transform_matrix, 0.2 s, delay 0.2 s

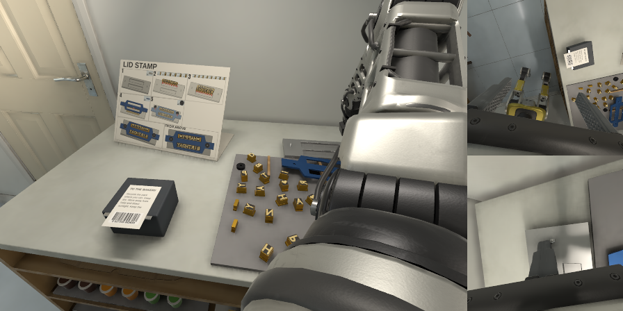R 103 -801 898, -15 -42 -89, -54 79 -29, 0. L 402 -42 1275, 0 0 -100, 0 -100 0, 110. Base. Head -55 35. Camera 91 -72 1278, 47 -67 -58, -82 -58 0
right matrix: -0.829 -0.539 -0.151 0.103 -0.438 0.793 -0.424 -0.801 0.348 -0.285 -0.893 0.898; gripper: 0.000
left matrix: 1.000 0.000 0.000 0.402 0.000 -1.000 0.000 -0.042 0.000 0.000 -1.000 1.275; gripper: 0.110
base: 0.000 0.000 0.000
head: -0.953 0.615

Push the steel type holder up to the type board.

right matrix: -0.835 -0.526 -0.160 0.106 -0.435 0.809 -0.395 -0.799 0.337 -0.260 -0.905 0.921; gripper: 0.033
left matrix: 1.000 0.000 0.000 0.402 0.000 -1.000 -0.001 -0.042 0.000 0.001 -1.000 1.276
base: 0.000 0.000 -0.001
